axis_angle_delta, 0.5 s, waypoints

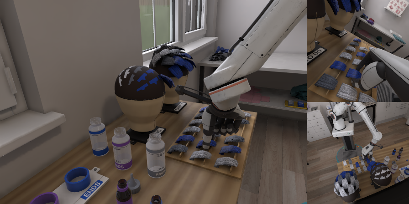R 531 337 39, 15 5 -99, 28 -96 0, 17, tips 21 40 177, 22 94 178, 9 62 103, -14 57 91, -30 56 83. Base. Camera 222 884 449, 66 -64 -39, -71 -71 -4

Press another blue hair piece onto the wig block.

position: 0.6 1.7 9.2; rotation: -0.06 -0.98 -0.18 14.9; gripper: 0.2; thumb: 0.1 1.4 -0.3; index: 0.2 -1.3 -0.4; middle: 0.0 0.0 -0.9; ring: 0.0 0.1 -0.8; little: 0.1 0.2 -0.7
